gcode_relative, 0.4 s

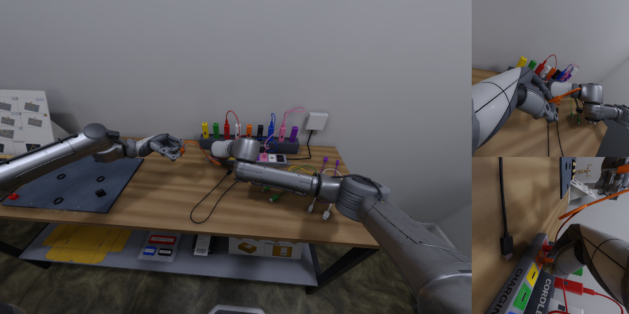R 718 108 51, 77 -1 -64, 1 100 -1, 3, tips 16 37 135, 17 63 136, 7 49 68, -11 47 60. L 573 228 161, -24 -91 -34, -97 26 0, 0, tips 18 -41 122, 19 -63 123, 7 -49 68, -11 -47 60. Base. Head 4 42. Camera 136 8 558, 74 5 -67, 7 -100 0

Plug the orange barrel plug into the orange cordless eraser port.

T1 G91 G1 X0.6 Y0.6 Z3.0 A0.0 B0.0 C0.0 S0.0
T2 M100 (thumb) 0.0 1.0 -0.1
